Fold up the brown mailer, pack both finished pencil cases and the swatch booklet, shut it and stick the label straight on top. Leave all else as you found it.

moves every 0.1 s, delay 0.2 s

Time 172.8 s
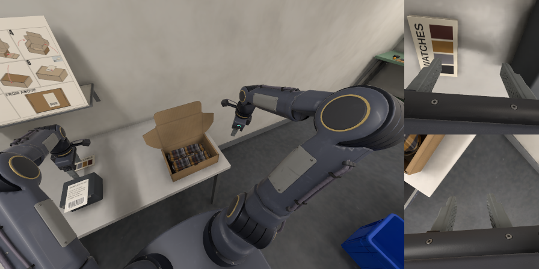C548 R540629373491598516532488594043e566540295 L347657335485598492545499411087e399571281

L491506517
L491506516
L493507513
L496509509
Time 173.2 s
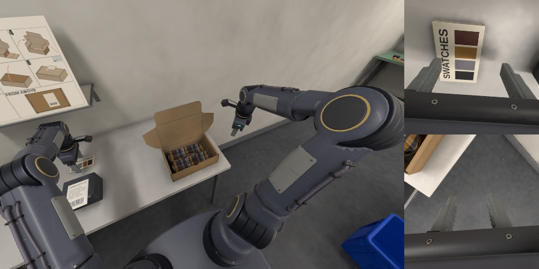C548 R540629373491598516532488594043e566540295 L343660343485598491545499411087e397582287

L498510505
L499509501
L500506499
hold
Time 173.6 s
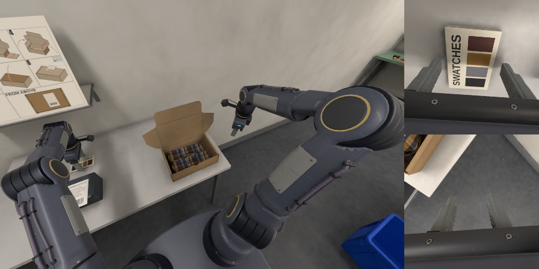C548 R541629373491598516532488594043e566540295 L342664346485598492545499411087e396588289

hold
hold
L500500499501500500494
hold
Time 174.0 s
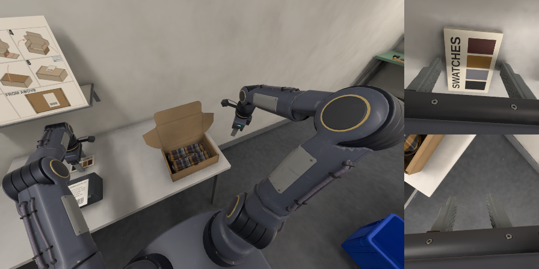C548 R541629373491598516532488594043e566540295 L342665346485598492545500411087e396588289

L500499499500500500500
L501499499
hold
L500499499500500500494
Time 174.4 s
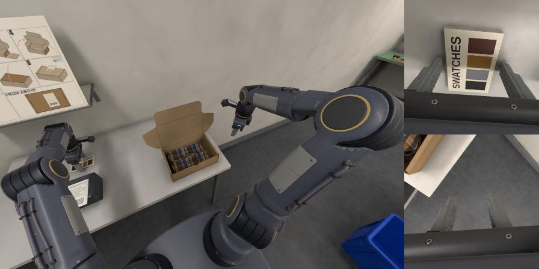C548 R541629373491598516532488594043e566540295 L342665346485599492545500411081e396588289

L500499499
L500500499500500500494
hold
L501499499500500500494
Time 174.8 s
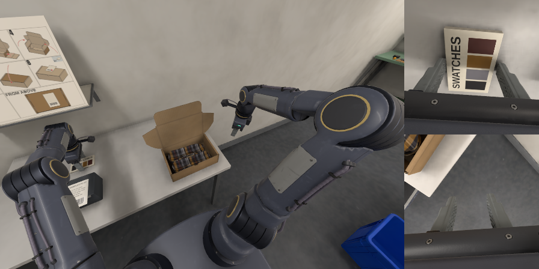C548 R541629373491598516532488594043e566540295 L342665346485599492545500411070e396588289

hold
hold
L500500499
hold
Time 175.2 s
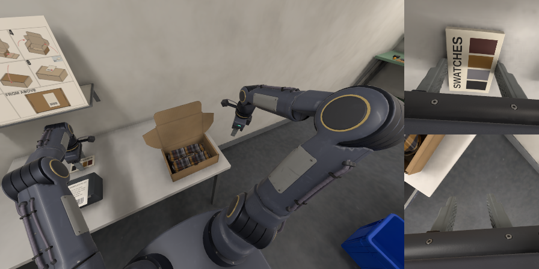C548 R540629373491598516532488594043e566540295 L342665346485598492545500411070e396588289

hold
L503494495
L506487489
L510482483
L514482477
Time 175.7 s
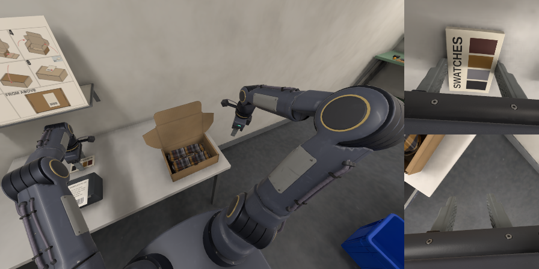C548 R541629373491598516532488594043e566540294 L343664344485599492545500411069e396584287

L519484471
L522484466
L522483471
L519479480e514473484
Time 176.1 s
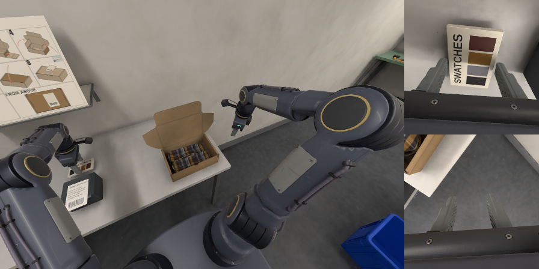C548 R541629373491598516532488594043e566540295 L349657335484598492545500411070e400567278

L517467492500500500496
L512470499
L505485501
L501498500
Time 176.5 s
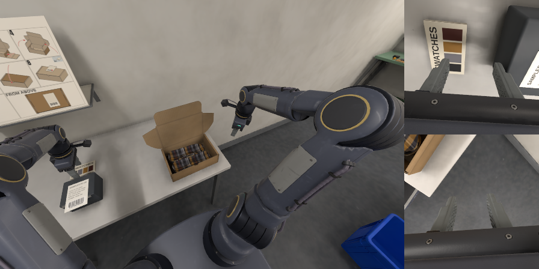C548 R540629373491598516532488594043e566540295 L356647329484598493545501411064e406557272

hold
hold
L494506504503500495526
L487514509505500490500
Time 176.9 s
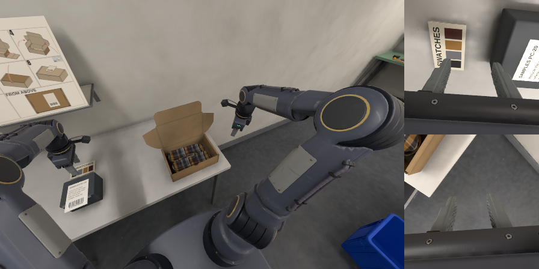C548 R540629373491598516532488594043e566540295 L357645329484598492545500411060e406557273

L483522511505501489500
L484524513504501491500
L487523511503500494500
L489520509
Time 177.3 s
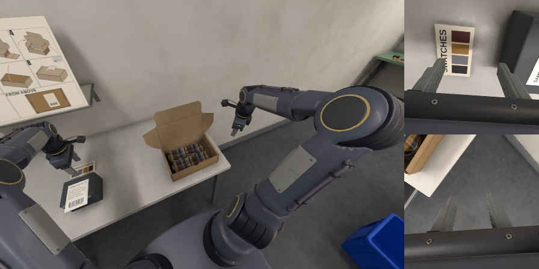C548 R540629373491598516532488594043e566540295 L352652333496600498545500410086e397567275

L492518507
L494517505
L497514502
L499511501
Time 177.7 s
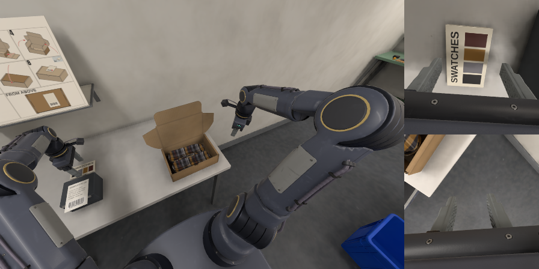C548 R541629373491598516532488594043e566540295 L348660337500600500545500411086e393575279

L501509499
L501508499
L500505499
hold
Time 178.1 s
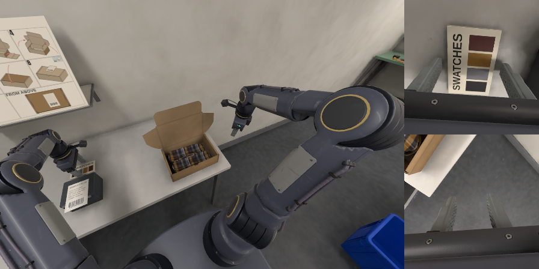C548 R541629373491598516532488594043e566540295 L347665337500600500545500411086e392577280

hold
L500499499500500500493
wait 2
L501499499
hold
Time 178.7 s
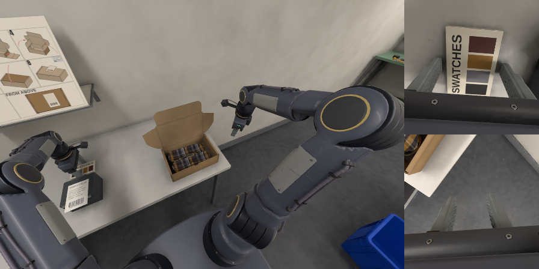C548 R541629373491598516532488594043e566540295 L347666337500600500545500411086e392578280

L500499499500500500493
L500499499
L500499499500500500493
hold
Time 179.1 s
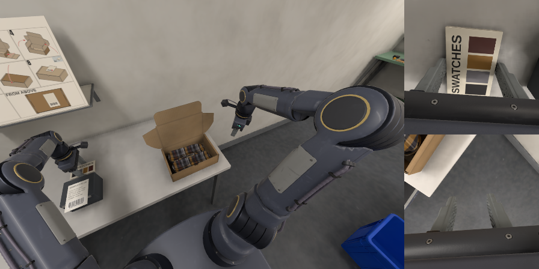C548 R540629373491598516532488594043e566540295 L347666337500600500545500411072e392578280

hold
hold
L501500499500500500493
L501500499500500500504
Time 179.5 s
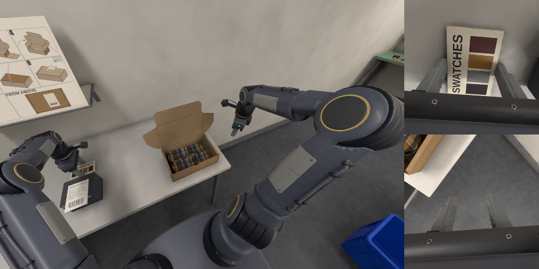C548 R541629373491598516532488594043e566540295 L347666337500600500545500411070e392578280

hold
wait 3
L502491497
L505482493
L511475486
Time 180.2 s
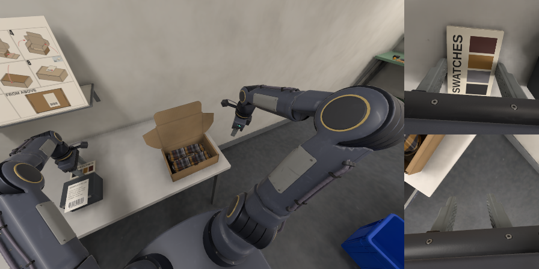C548 R540629373491598516532488594043e566540295 L347666337500600499545499411070e392578280

L517473481
L519469484
L519465490
L519459498
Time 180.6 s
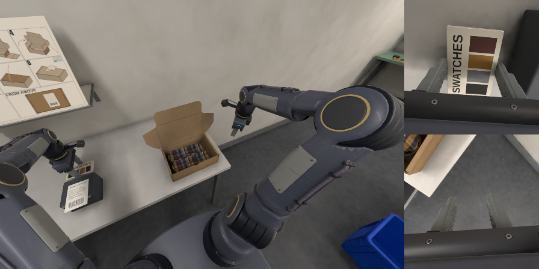C548 R541629373491598516532488594043e566540295 L353655331500600500545500411070e396565273

L520456504
L525467504
L532479502
L543490494
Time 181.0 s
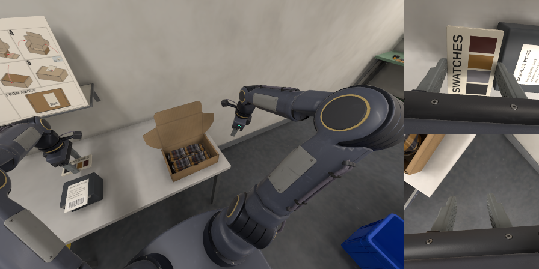C548 R540629373491598516532488594043e566540295 L361640331500600500545500411070e401558269

L551492486
L555493480
L556494479
L555496480e521481478
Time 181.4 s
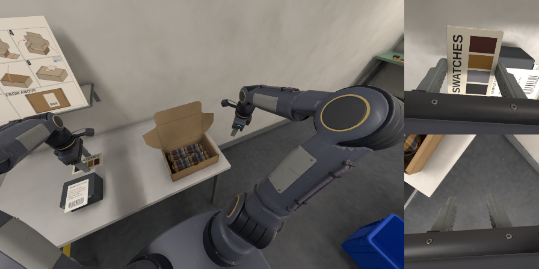C548 R540629373491598516532488594043e566540295 L382635327500600500545500411070e410547260

L556497480
L556497483
L558497487
L557498495
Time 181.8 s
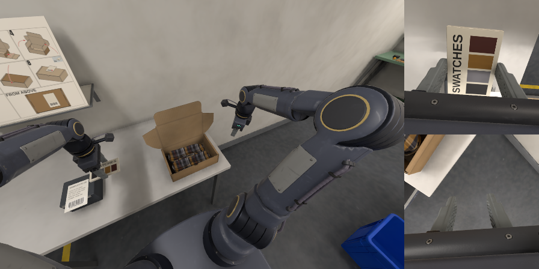C548 R540629373491598516532488594043e566540295 L405634320500600500545500411070e418540251

L557499504500500500500
L556500515
L554501521
L553502525
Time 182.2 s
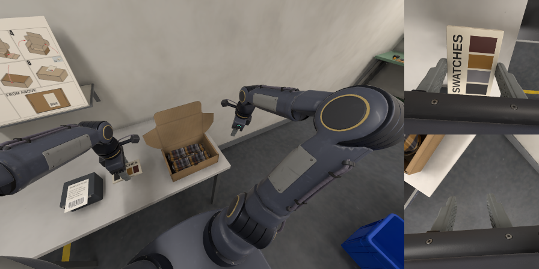C548 R540629373491598516532488594043e566540295 L428634322499600500545500411070e425538253

L552503525
L554505526e528509530
L552506525e530510529
L552506526
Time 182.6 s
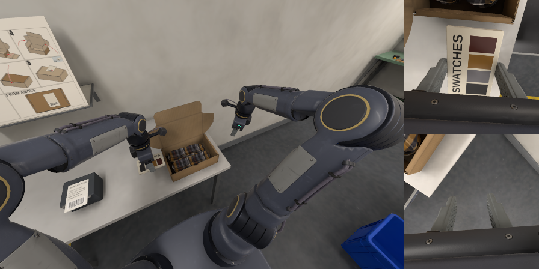C548 R540629373491598516532488594043e566540295 L450635332500600499545500411070e434541265

L550507526
L550508525
L549508525
L542507521
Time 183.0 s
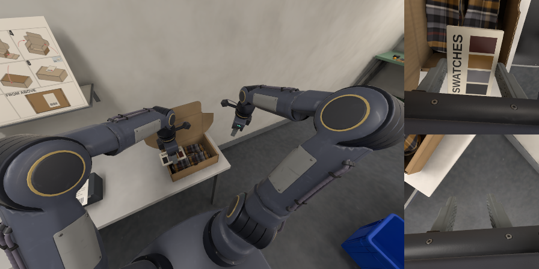C548 R540629373491598516532488594043e566540295 L472639344500600499545499411070e447547277

L531506515
L516503508
L505500502
hold
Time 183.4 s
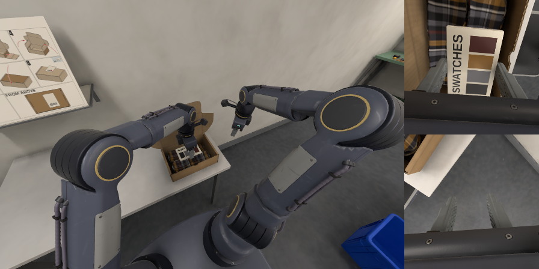C548 R540629373491598516532488594043e566540295 L485642351500600499545499411070e455554285

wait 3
L499499499
L498499499
hold
hold
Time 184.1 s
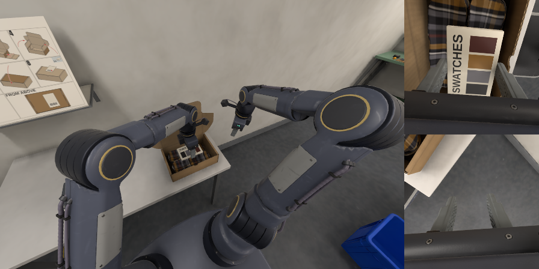C548 R540629373491598516532488594043e566540295 L485641351500600500545500411070e455554285

hold
L500509499
L500520499
L499526500
L499525500
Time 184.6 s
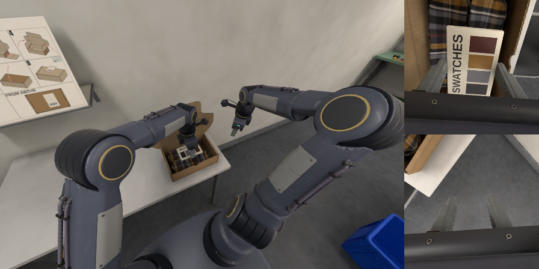C548 R540629373491598516532488594043e566540295 L485644351500600500545500411070e455555286

L499521500
L498518500
L498514501
L499513501500500500512
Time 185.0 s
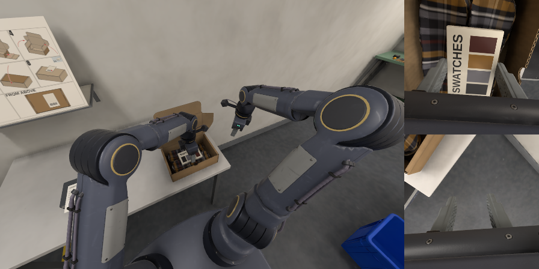C548 R540629373491598516532488594043e566540295 L485654351500600500545500411070e456559289

L500508500
hold
hold
hold
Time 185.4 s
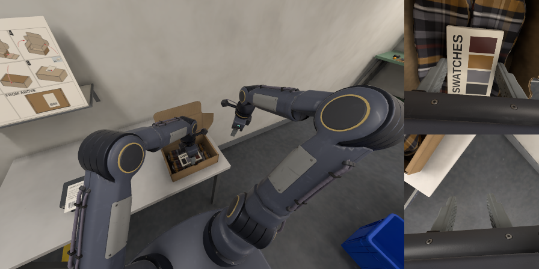C548 R540629373491598516532488594043e566540295 L485659352500600499545500411081e456560291

hold
hold
R513499505 L499487499
R526499512 L499474498
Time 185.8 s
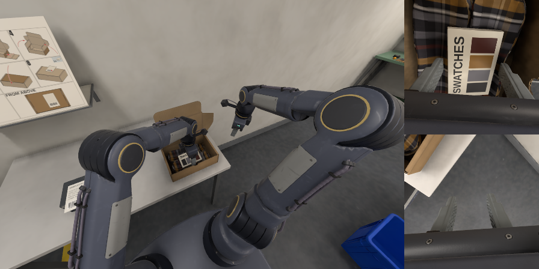C548 R540629373491598516532488594043e566540295 L485659352500600499545500411082e456560291

R533499515 L501461493501502500500
R530499513 L502458487500504500500
R519499508 L502461481500506500500
L502470479500506500500
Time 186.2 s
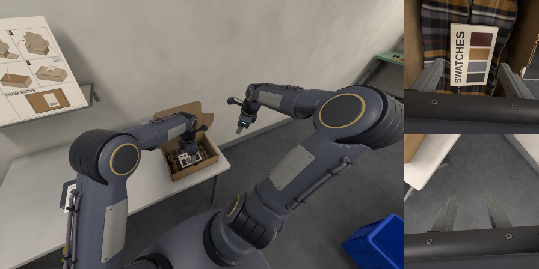C548 R550629378491598515532488594043e568542297 L485648350500600500543500410082e454554285

L502483484500504500500
hold
hold
hold
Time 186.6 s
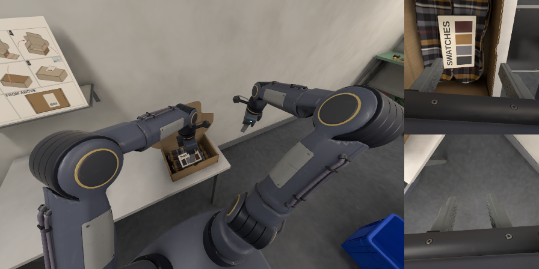C548 R554629380491598516532488594043e569542298 L486637344500600500537500407082e452549279

R500499498
L499499499
B497499505
B488498519
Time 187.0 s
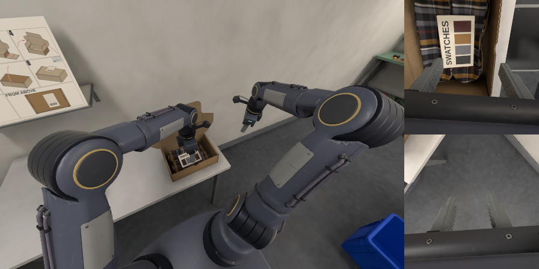C548 R554629380491598516532488594043e569542298 L486638344500600500537500407082e452549280

B476495537
R500498497 B468493550
B467492552
B472494544
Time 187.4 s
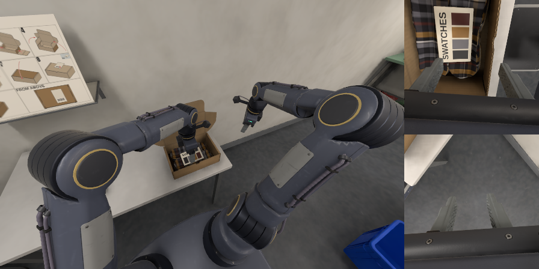C548 R554629379491598516532488594043e569542297 L486637344500600500537500407082e453549277

B485497525
hold
hold
hold
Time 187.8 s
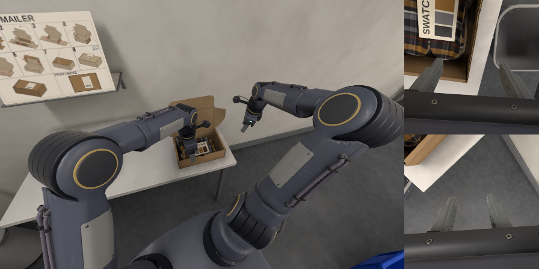C547 R553629380491598516532488594043e568542299 L485637345500600500537500407082e452549280

hold
R500498499500499500500 L498498498500500500493
R497495507497497498500 L491495500500501500500
R494490515494493495500 L481491502500503500500
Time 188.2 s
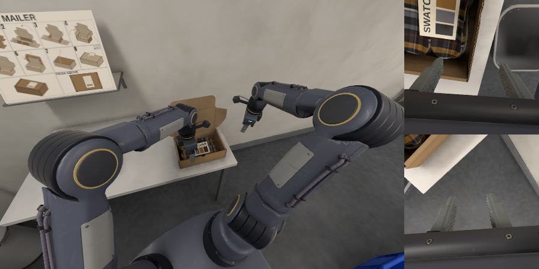C548 R554629380491598516532488594043e569542298 L486637344500600500537500407082e452549280

R491487522492490494500 L469487506500505500493
R491486525492487494500 L460483509501505500500
R490489525493485495500 L455482512501504500493
R490493523495484497500 L454483514500504500500
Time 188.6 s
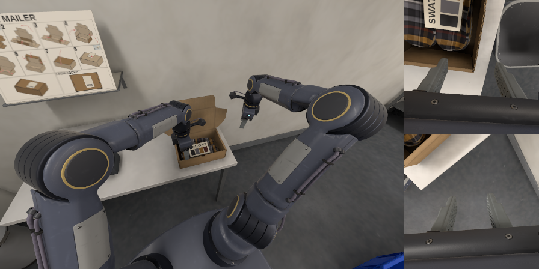C548 R551626387496600506521495598043e571549311 L476634346500600500533500405068e446548278

R489496520497484498500 L453485515500502500493
R487498517499483500500 L453486517
R485499514500483501500 L455487519500500500493
R485499511500483502500 L457489522
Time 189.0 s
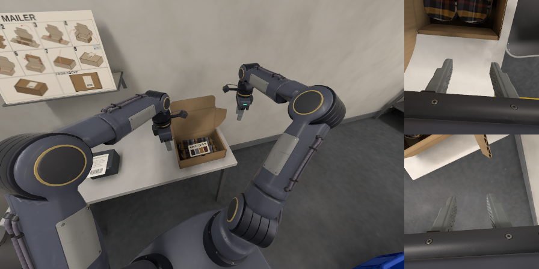C548 R547623396500600499498501600043e569556323 L457627352500600500529500404054e437549279

R485499508500485503500 L468493528500500500497
R487499505501488504500 L480496531501500499500
R492499502501493503500 L492499530502500497500
R497499500 L497500525502500496500
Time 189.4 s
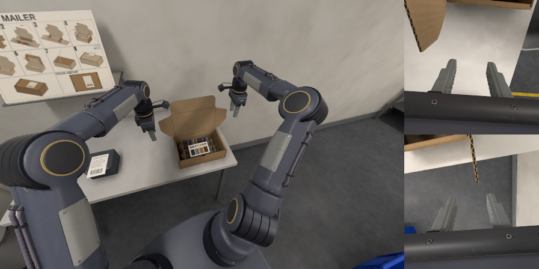C548 R541623401497600498475501597043e568560328 L442623363501600500529500404044e434557287

L500500514
hold
R500499498
hold
